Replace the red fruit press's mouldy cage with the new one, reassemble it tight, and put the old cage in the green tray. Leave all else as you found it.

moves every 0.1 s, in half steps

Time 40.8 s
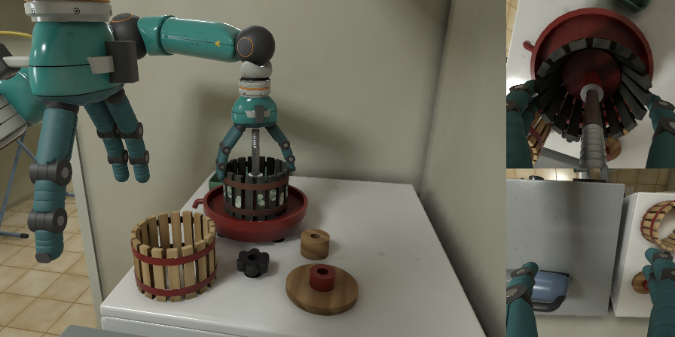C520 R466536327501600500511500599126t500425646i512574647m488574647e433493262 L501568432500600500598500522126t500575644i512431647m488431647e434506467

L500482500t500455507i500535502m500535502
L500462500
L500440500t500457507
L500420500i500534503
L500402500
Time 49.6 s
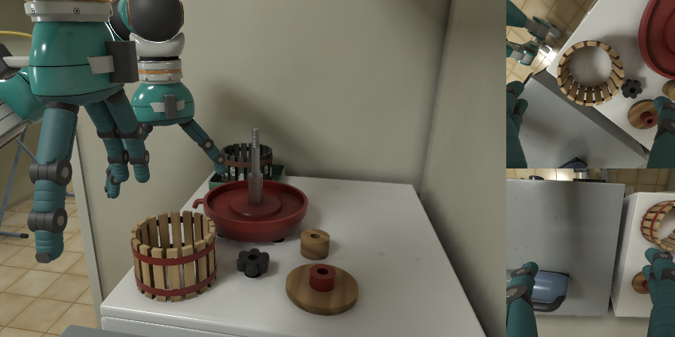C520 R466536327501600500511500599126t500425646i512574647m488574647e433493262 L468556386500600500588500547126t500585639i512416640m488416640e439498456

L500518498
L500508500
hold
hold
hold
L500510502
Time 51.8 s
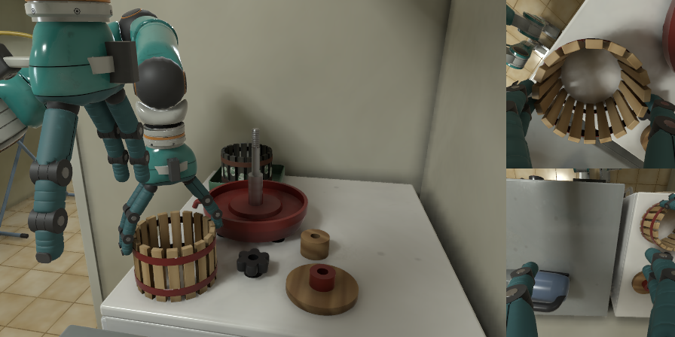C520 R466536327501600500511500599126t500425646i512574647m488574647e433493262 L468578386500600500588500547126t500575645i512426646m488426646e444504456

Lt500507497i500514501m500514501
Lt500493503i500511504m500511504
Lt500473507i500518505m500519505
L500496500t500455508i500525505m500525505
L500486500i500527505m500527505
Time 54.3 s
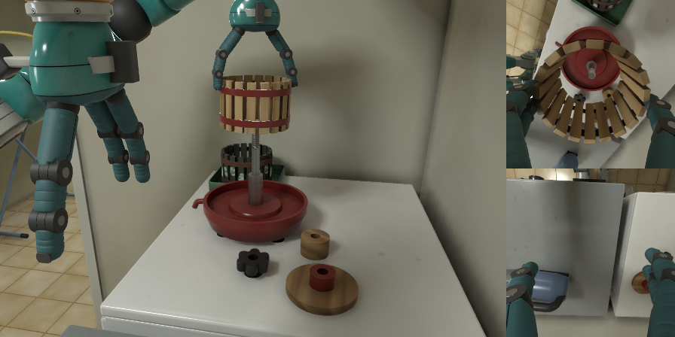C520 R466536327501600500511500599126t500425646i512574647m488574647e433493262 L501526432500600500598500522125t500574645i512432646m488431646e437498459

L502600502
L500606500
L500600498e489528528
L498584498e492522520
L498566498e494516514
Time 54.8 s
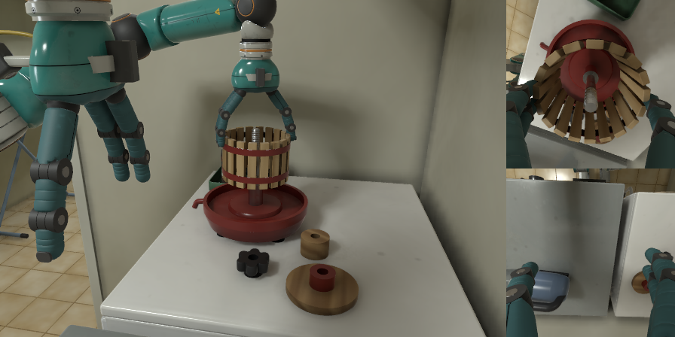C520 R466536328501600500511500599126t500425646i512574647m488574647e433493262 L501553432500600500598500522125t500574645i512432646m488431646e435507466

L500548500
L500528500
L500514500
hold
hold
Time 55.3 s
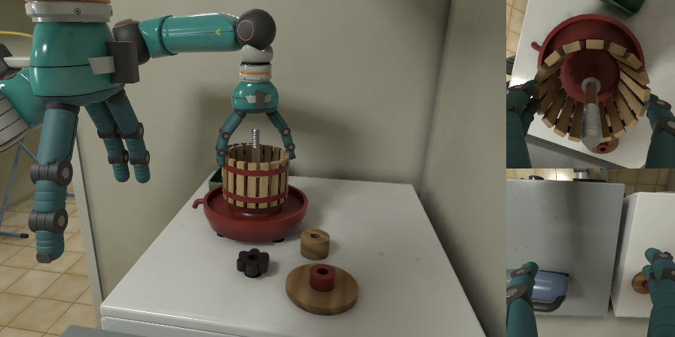C520 R466536327501600500511500599126t500425646i512574647m488574647e433493262 L501561432500600500598500522125t500574645i512432646m488431646e435509468

hold
L498508500500500498500
L498520500502500496500
L498526502502500496500
L498526500
L500520500
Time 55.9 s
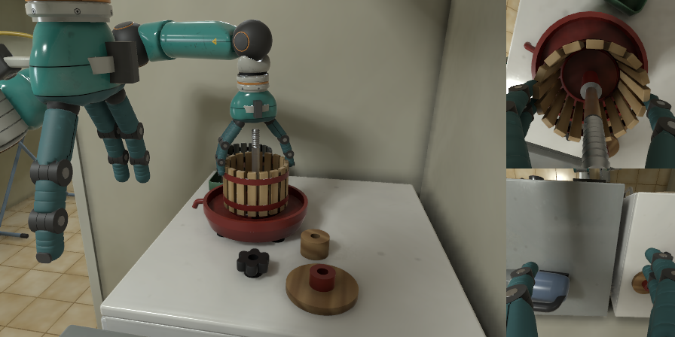C520 R466536327501600500511500599126t500425646i512574647m488574647e433493262 L501566432502600501598498522125t500574645i512432646m488431646e434510469

L500512500
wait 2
L500500500
L500504500
L500506500
L500498500
hold
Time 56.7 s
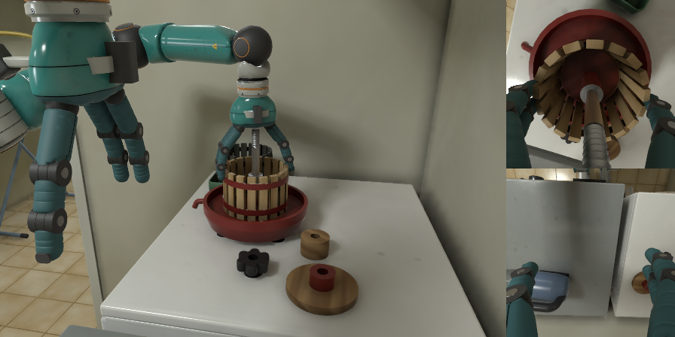C520 R466536327501600500511500599126t500425646i512574647m488574647e433493262 L501568432502600501598498522125t500574645i512432646m488431646e434511469

hold
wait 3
L500502502t500471507i500524504m500525504
Lt500492503i500507502m500507502
L498502500502500500500t500501500i500499500m500499500
L500502500t500501500i500498500m500497500
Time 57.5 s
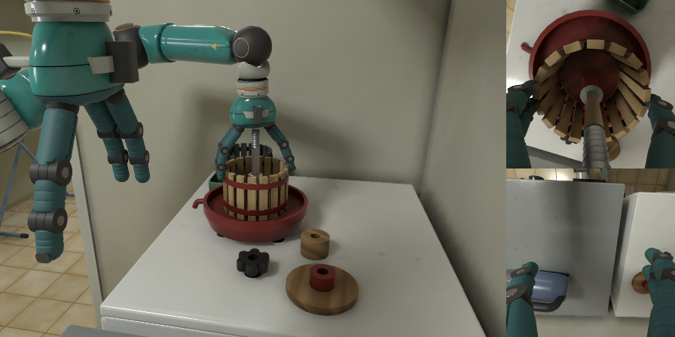C520 R466536327501600500511500599126t500425646i512574647m488574647e433493262 L501568432502600502598498522126t500577644i512430646m488430646e434511469

Lt500502500i500497500m500497500
L500502500t500503499i500495500m500496500
Lt500511493i500487495m500488495
hold
Lt500504497i500493496
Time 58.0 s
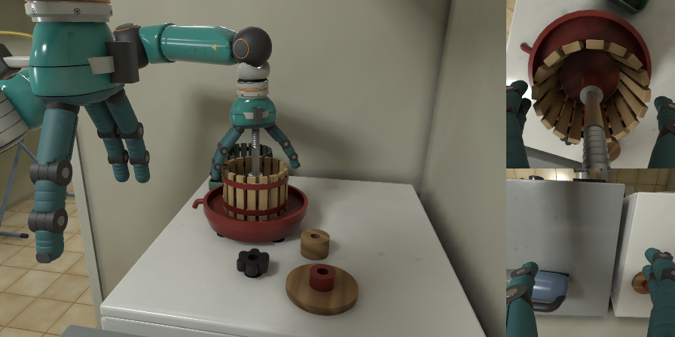C520 R466536327501600500511500599126t500425646i512574647m488574647e433493262 L501568432502600502598498522126t500587639i512417642m488418642e434511469

L500492500
L500480500t500498501
L500458500
L500440500
L500426500498500500500
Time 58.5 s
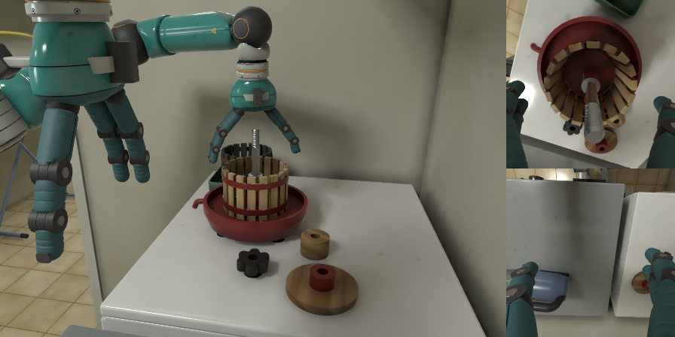C520 R466536327501600500511500599126t500425646i512574647m488574647e433493262 L501558432502600501598498522126t500585639i512416641m488416641e434509469

L500418500
L500426500498500502500
L500442500
L500460500500500502500
L500476502500500502500
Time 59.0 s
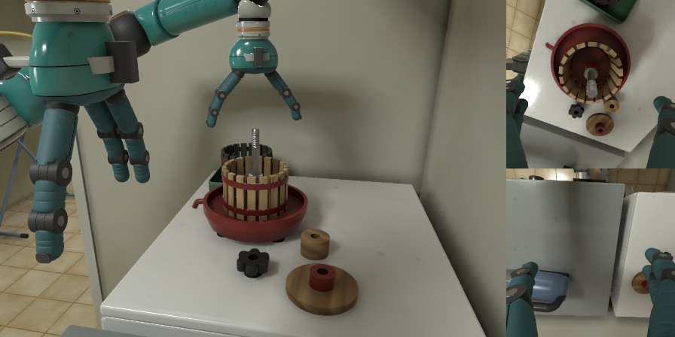C520 R466536327501600500511500599126t500425646i512574647m488574647e433493262 L501542432501600500598499522126t500585639i512416641m488416641e435505465

L500488500
L500496500
hold
hold
L504506492t500497502i500504502m500503502e504494494
L510514480t500489506i500512506m500512506e510494488
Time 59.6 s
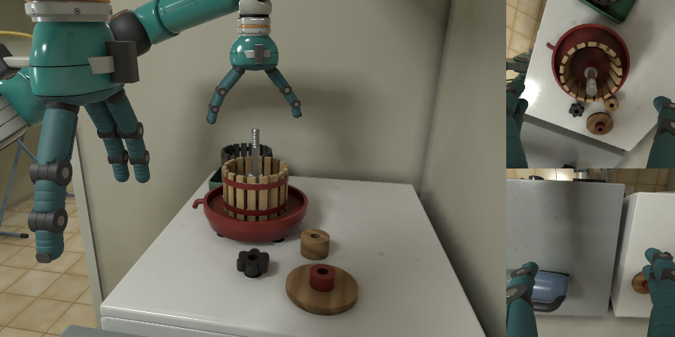C520 R466536327501600500511500599126t500425646i512574647m488574647e433493262 L501541432501600500598499522126t500585639i512416641m488416641e436504464

L519524462t500488506i500513506m500513506
L527536445t500490504i500511504m500512504
L532544431t500493501i500510501m500511501
L534550425i500512500m500512500
L536552421t500496500i500511500m500511500
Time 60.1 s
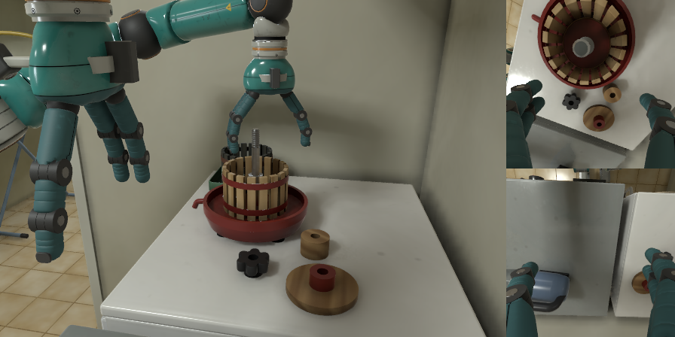C520 R466536327501600500511500599126t500425646i512574647m488574647e433493262 L508551417500600500598500522117t500570645i512436647m488436647e444505456

L538552421t500492500i500511500m500511500
L538550421t500490500i500511500m500512500
L536550421t500490500i500511500m500511500
L536552421t500491500i500511500m500511500e540516431
L536552421t500492500i500511500m500511500
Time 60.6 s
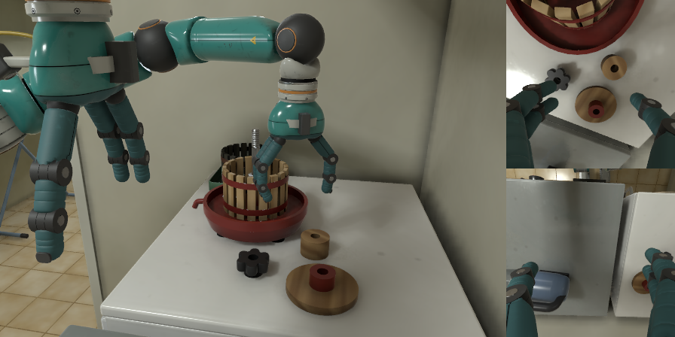C520 R466536328501600500511500599126t500425646i512574647m488574647e433493262 L518565395500600500598500522087t500557646i512453647m488453647e456510439

L536548425500500500500t500491500i500505500m500505500
L534546429t500491500i500505500m500505500
L529540439t500490500
L521532453t500499500i500501500m500501500
L515520470t500493499i500508499m500508499
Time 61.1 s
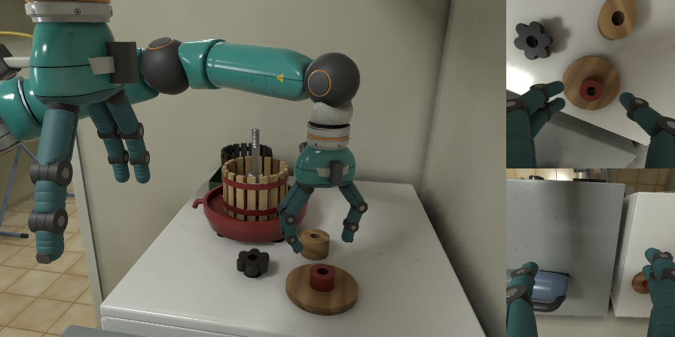C520 R466536327501600500511500599126t500425646i512574647m488574647e433493262 L525576378500600500598500522068t500545646i512460647m488460647e464518420

L510512480t500498500i500501500m500501500
Lt500496500m500499500
Lt500498500
L500500500
L500500500
L500502500
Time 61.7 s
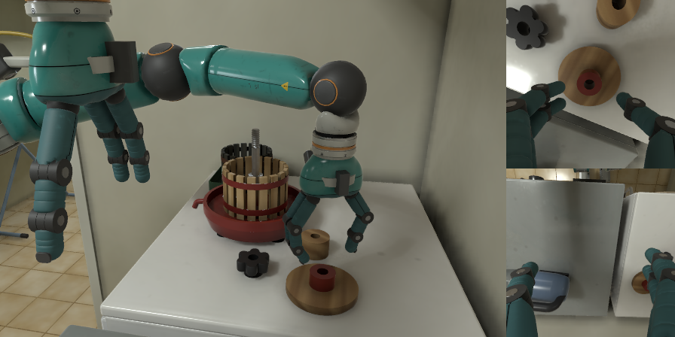C520 R466536327501600500511500599126t500425646i512574647m488574647e433493262 L527578375500600500598500522062t500541645i512461647m488461647e465519417

L498512500
L498526502
L498540502
L500548500
L500542500
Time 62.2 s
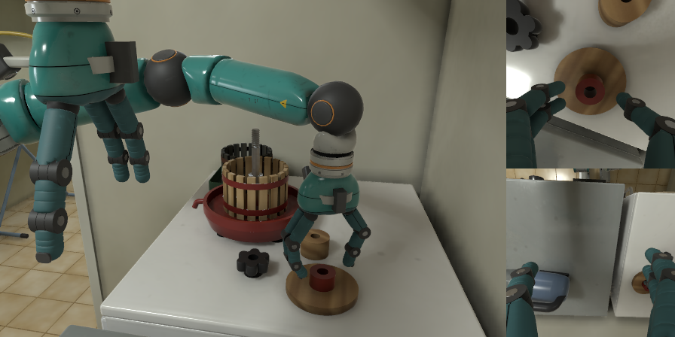C520 R466536327501600500511500599126t500425646i512574647m488574647e433493262 L527586375500600500598500522062t500541645i512461647m488461647e465522418

L500528500
hold
hold
hold
L500500500
Lt500496500i500504500m500504500
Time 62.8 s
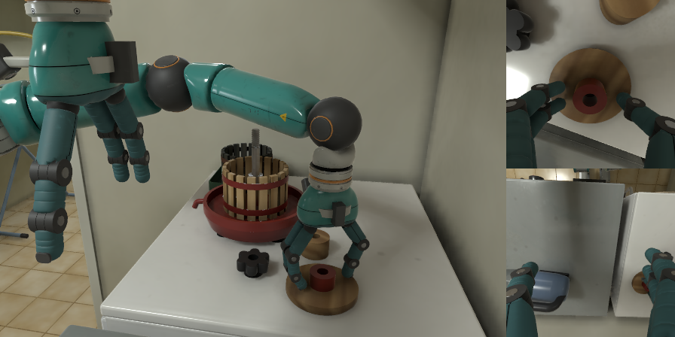C520 R466536327501600500511500599126t500425646i512574647m488574647e433493262 L527590375500600500598500522062t500540645i512461647m488461647e466524419

Lt500488500i500512500m500512500
Lt500488500i500512500m500512500
Lt500488500i500512500m500512500
Lt500488500i500513500m500512500
Lt500488500i500512500m500512500
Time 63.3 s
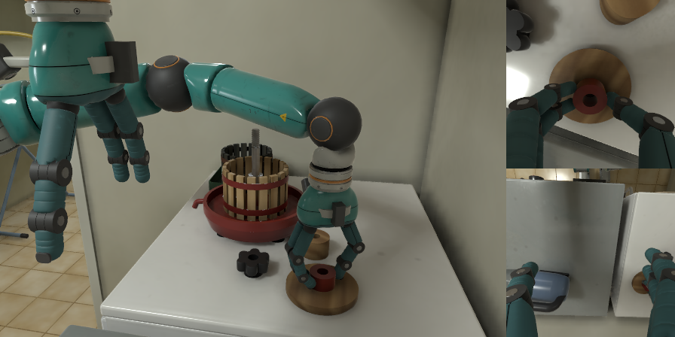C520 R466536327501600500511500599126t500425646i512574647m488574647e433493262 L527590375500600500598500522033t500525646i512475647m488476647e466524419

Lt500493497i500507497m500505498
Lt500479491i500517493m500515494
Lt500468482i500526488m500524489
Lt500467482i500527488m500524489
L500496500t500466482i500529488m500527489
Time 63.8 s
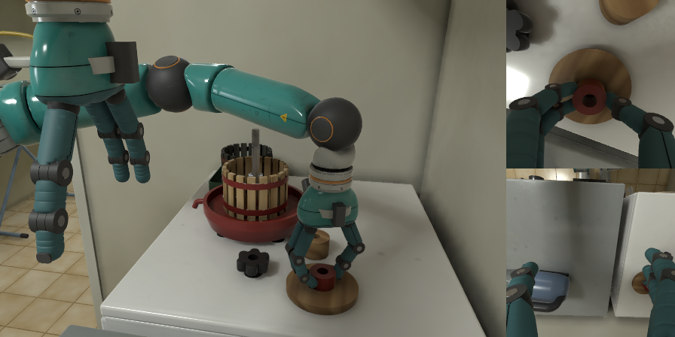C520 R466536327501600500511500599126t500425646i512574647m488574647e433493262 L527590375500600500598500522028t500523644i512477647m488478646e466524419

L498486500
L500470500t500467483i500530488
L500444502
L498422504
L494406510
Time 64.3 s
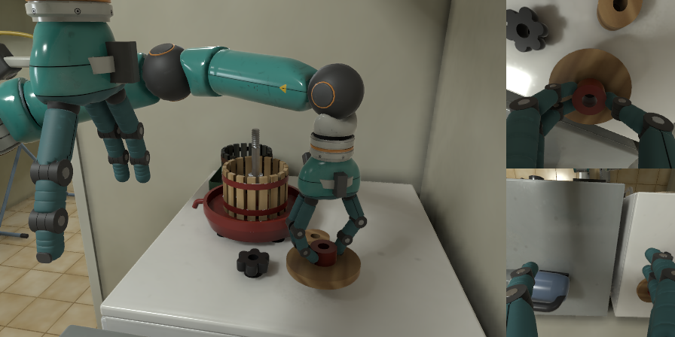C520 R466536327501600500511500599126t500425646i512574647m488574647e433493262 L526577376500600500598500522028t500523644i512476647m488478646e464519419

L490402518
L487400526
L485402534
L481408544
L475414555
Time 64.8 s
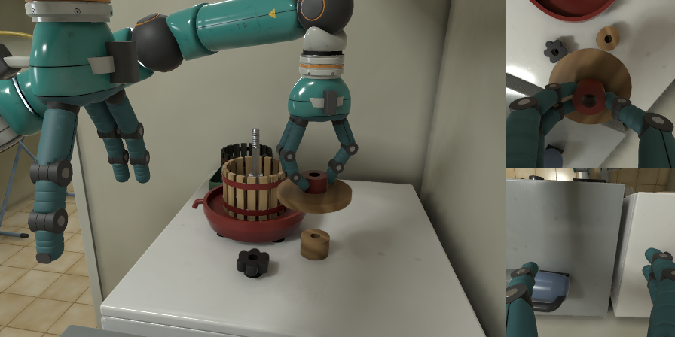C520 R466536327501600500511500599126t500425646i512574647m488574647e433493262 L522551385500600500598500522028t500523644i512476647m488478646e460507423

L470422565e469458549
L466430573e467462555
L464442579e465472561
L462454583498500502500e464482567
L460462589
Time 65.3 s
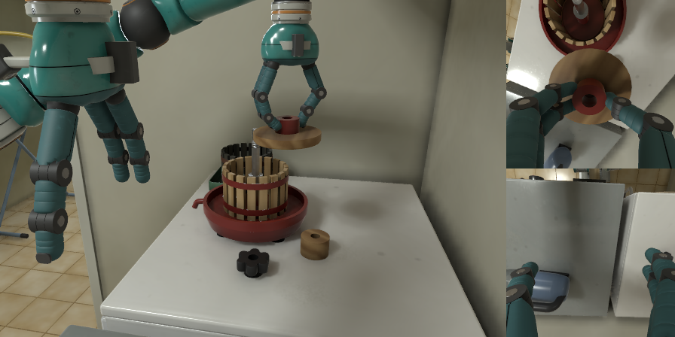C520 R466536327501600500511500599126t500425646i512574647m488574647e433493262 L513535406500600499598500522028t500523644i512476647m488478646e451499439

L458472591500500500500
L458484591
L460494587
L468504573
L475510557
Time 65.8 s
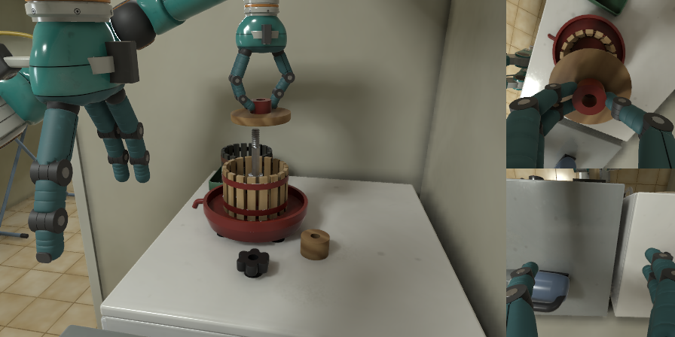C520 R466536328501600500511500599126t500425646i512574647m488574647e433493262 L503533428500600499598500522028t500523644i512476647m488478646e439500458

L483514536
L490514518
L496508506
hold
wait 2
L502502498502500502500
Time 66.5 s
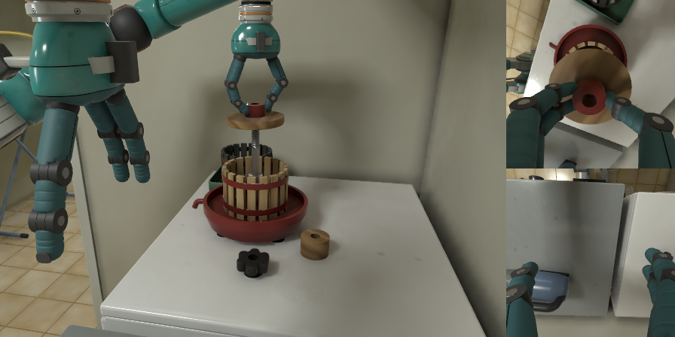C520 R466536327501600500511500599126t500425646i512574647m488574647e433493262 L501536432500600500598500522028t500523644i512476647m488478646e436502462

L502506498504500504500
L502510498504500504500
L500510498
L500510498
L500510500
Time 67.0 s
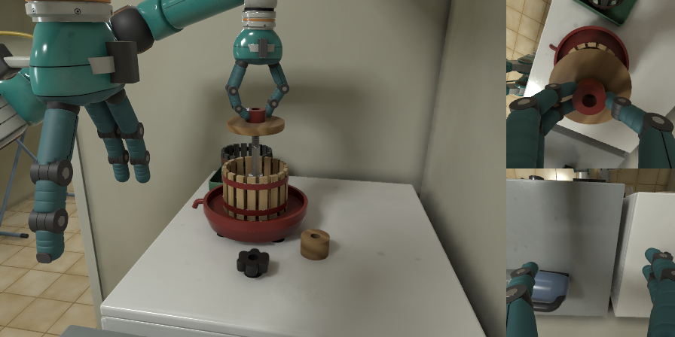C520 R466536327501600500511500599126t500425646i512574647m488574647e433493262 L502538432498600502598502522028t500523644i512477647m488478646e438502462

L500510500
hold
hold
hold
L500510500
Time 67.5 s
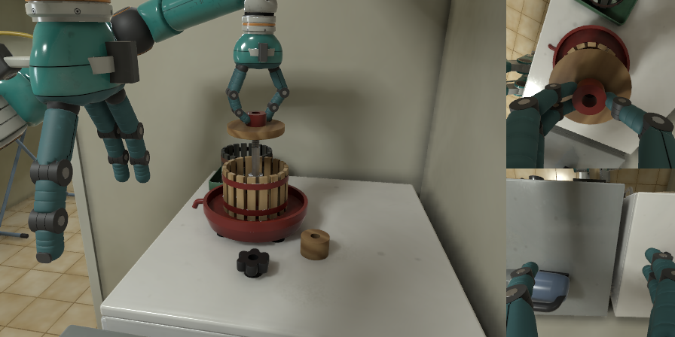C520 R466536327501600500511500599126t500425646i512574647m488574647e433493262 L502540432498600502598502522028t500523644i512477647m488478646e437503462

L500524500
L500542500e496508508
L500556500e494512512
L498562500e496518514
L500560500e498518512
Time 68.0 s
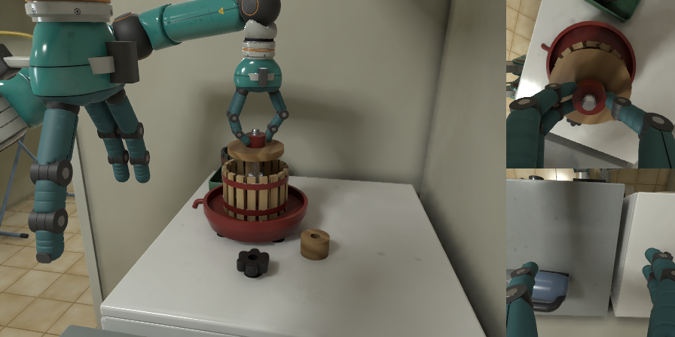C520 R466536327501600500511500599126t500425646i512574647m488574647e433493262 L502552432498600502598502522028t500523644i512477647m488478646e437506465

L500552500e500514508
L500538498
L500524500
L498514500
L500506500
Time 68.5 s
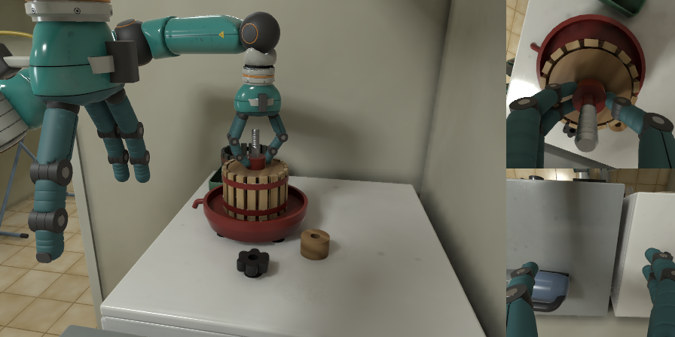C520 R466536327501600500511500599126t500425646i512574647m488574647e433493262 L502562432498600502598502522028t500523644i512477647m488478646e436509467

hold
hold
hold
L498504500t500483494i500516495m500514496
Lt500499500i500501500m500501500
Lt500501500i500499500m500499500
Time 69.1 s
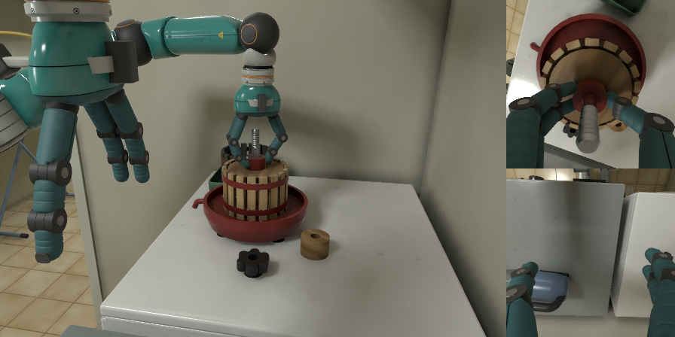C520 R466536327501600500511500599126t500425646i512574647m488574647e433493262 L502562432498600502598502522030t500524645i512476647m488477646e436509467

Lt500502500i500497500m500497500
Lt500503500i500497500m500496500
Lt500508500i500492500m500491500
Lt500515500i500487500m500486500
Lt500511500
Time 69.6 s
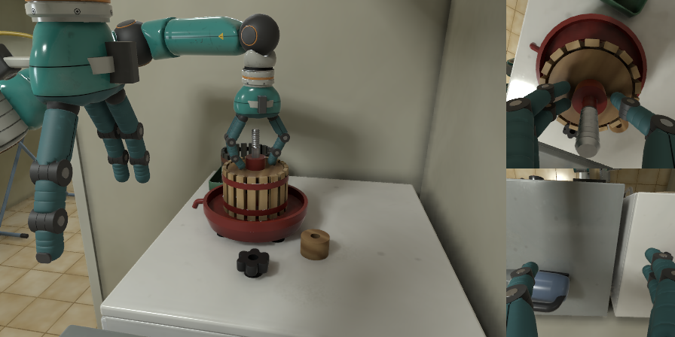C520 R466536327501600500511500599126t500425646i512574647m488574647e433493262 L502563432498600502598502522048t500533645i512467647m488468647e436509467

Lm500493500
Li500498499m500498500
L502490500t500505500i500495499m500495500
L502476500i500496500
L502468496500492500500
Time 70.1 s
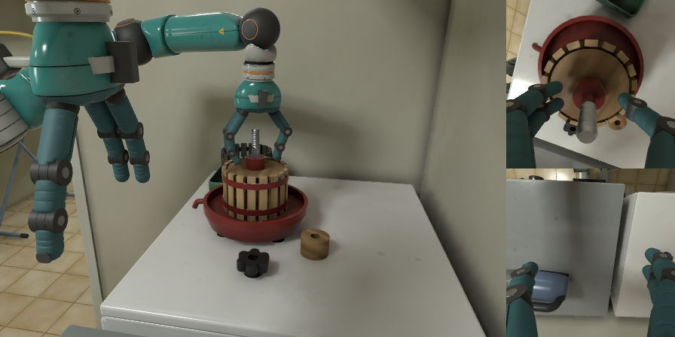C520 R466536327501600500511500599126t500425646i512574647m488574647e433493262 L502559432498600502597502523068t500543645i512458647m488458647e436509466

L506468494500484500500
L520474482500474500500
L535484465500468500500
L547496449500464500500
L557508441500462498500
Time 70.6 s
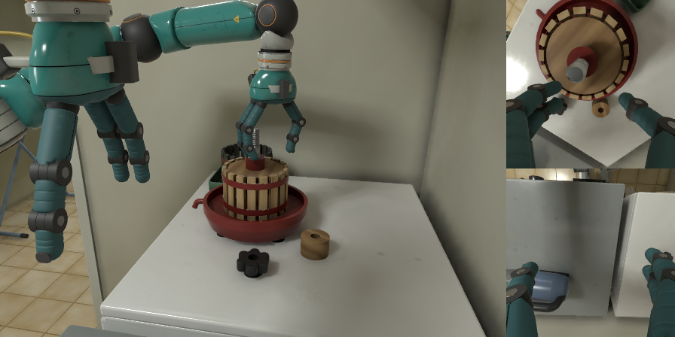C520 R466536327501600500511500599126t500425646i512574647m488574647e433493262 L510555423497600501587502548069t500543645i512457647m488457647e443506458

L561520439500464498500
L561530439500464498500
L557540443500464498500
L551550449500464498500
L543558457500464498500
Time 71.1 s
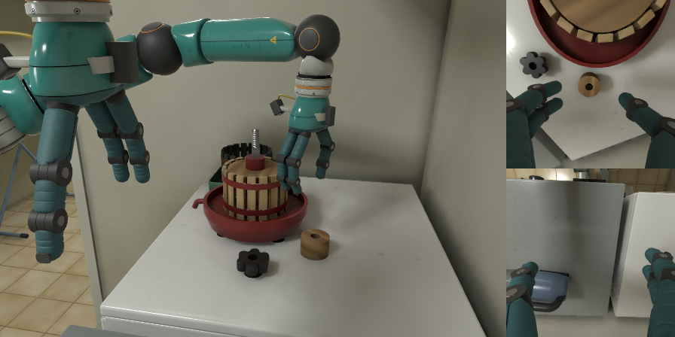C520 R466536327501600500511500599126t500425646i512574647m488574647e433493262 L524564409498600500569501573069t500543645i512457647m488457646e456511440

L533564467500462498500e523522459
L520558482500462498500e514518480
L510546490500464498500
L504536496500464498500
L502524498500466498500
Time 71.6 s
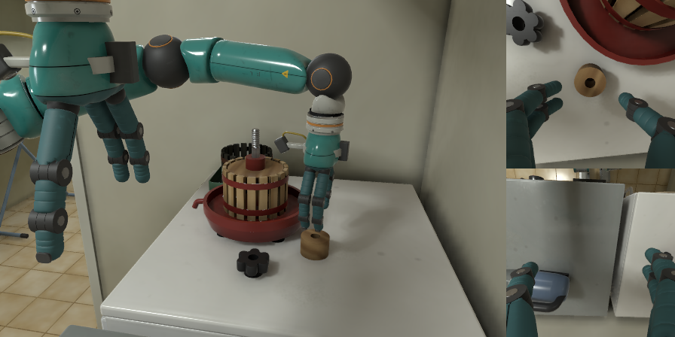C520 R466536327501600500511500599126t500425646i512574647m488574647e433493262 L529578403500600500537500593069t500543645i512457647m488457646e460516434

L500512500500476498500
hold
hold
hold
L498512500
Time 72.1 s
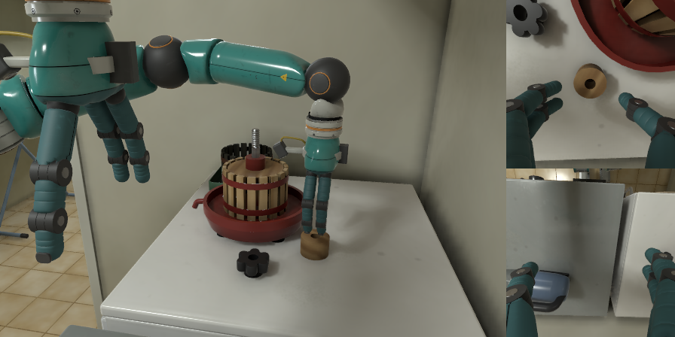C520 R466536327501600500511500599126t500425646i512574647m488574647e433493262 L529580403500600500530500595069t500543645i512457647m488457646e460516435

L498526502
L498542502
L498550502
L498544500
L500528500
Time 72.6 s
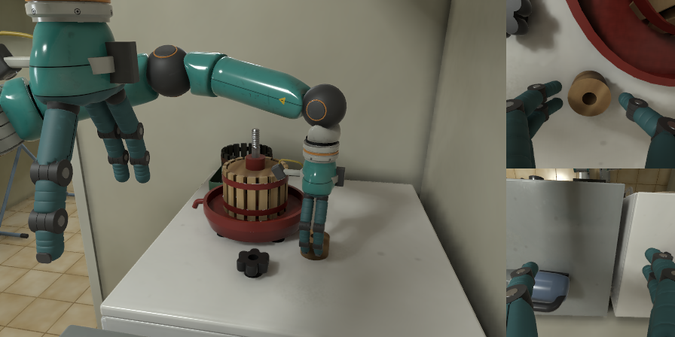C520 R466536327501600500511500599126t500425646i512574647m488574647e433493262 L528590404500600500530500595069t500543645i512457647m488457646e461521436

L500512500
hold
hold
Lt500495501i500504500m500504500
Lt500488501i500512500m500512500
Lt500488500i500512500m500512500
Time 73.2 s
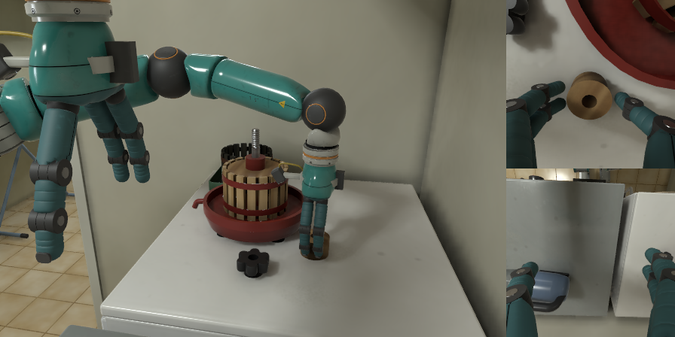C520 R466536327501600500511500599126t500425646i512574647m488574647e433493262 L528591404500600500530500595055t500536646i512464647m488464647e461521436

Lt500488500i500512500m500512500
Lt500488500i500512500m500512500
Lt500494499i500504499m500504499
Lt500481493i500514496m500514496
Lt500468486i500524492m500524492
L500498500t500466484i500527490m500527491
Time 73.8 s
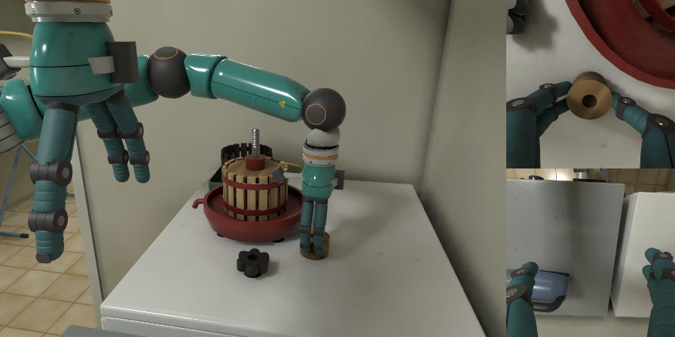C520 R466536327501600500511500599126t500425646i512574647m488574647e433493262 L528591404500600500530500595042t500529645i512470647m488470647e461521436

L500486500500502500500t500465484i500530489m500529490
L500468500500506500500
L498444500500516500500i500531489
L498420502500528500500
L494404506500534500500
